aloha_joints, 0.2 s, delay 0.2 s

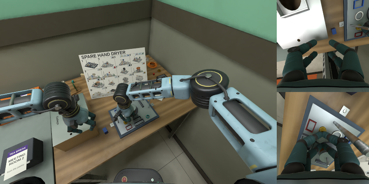R joints 84 -1 -112 78 88 -67 23, 417 72 879, 0 1 -100, 53 85 0, 0, tips 18 -7 131, 19 4 131, -19 5 131, -19 -7 131. L joints 91 77 -103 140 -99 82 -11, 321 241 982, 0 0 -100, 26 -96 0, 29, tips 19 23 131, 19 -22 131, -19 -23 131, -19 23 131. Torso joints 767. Base. Camera 130 3 1462, 63 0 -77, 1 -100 0
[1.585, 1.338, -1.795, 2.439, -1.729, 1.434, -0.191, 0.26, 0.019, 0.023, 0.131, 0.019, -0.022, 0.131, -0.019, -0.023, 0.131, -0.019, 0.023, 0.131, 1.465, -0.025, -1.948, 1.355, 1.543, -1.176, 0.396, 0.00, 0.018, -0.007, 0.131, 0.019, 0.004, 0.131, -0.019, 0.005, 0.131, -0.019, -0.007, 0.131, 0.767, 0.000, 0.000, 0.000]

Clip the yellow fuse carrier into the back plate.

[1.582, 1.337, -1.797, 2.438, -1.732, 1.432, -0.191, 0.26, 0.019, 0.022, 0.131, 0.019, -0.022, 0.131, -0.019, -0.023, 0.131, -0.019, 0.023, 0.131, 1.464, -0.026, -1.949, 1.355, 1.541, -1.175, 0.398, 0.10, 0.018, -0.019, 0.131, 0.019, 0.017, 0.131, -0.019, 0.018, 0.131, -0.019, -0.018, 0.131, 0.767, 0.000, 0.000, 0.000]
